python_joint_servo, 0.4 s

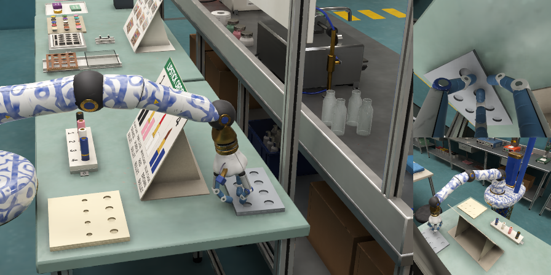R joints 18 73 28 43 -28 58 -118, 743 -82 22, 19 2 -98, -50 86 -8, 24, tips 0 -21 145, 16 9 144, -20 8 145. Torso joints 587. Base. Camera 324 -1473 883, 21 88 -43, 97 -23 0
arm.servo_j([0.306, 1.271, 0.485, 0.754, -0.485, 1.005, -2.064])
arm.gripper.move(0.024)
arm.move_thumb(0.000, -0.021, 0.145)
arm.move_index(0.016, 0.009, 0.144)
arm.move_middle(-0.020, 0.008, 0.145)
torso.move(0.587)
base.move(0.000, 0.000, 0.000)

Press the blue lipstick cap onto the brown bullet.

arm.servo_j([0.309, 1.273, 0.495, 0.752, -0.481, 1.010, -2.085])
arm.gripper.move(0.055)
arm.move_thumb(0.000, -0.037, 0.147)
arm.move_index(0.031, 0.018, 0.147)
arm.move_middle(-0.032, 0.019, 0.147)
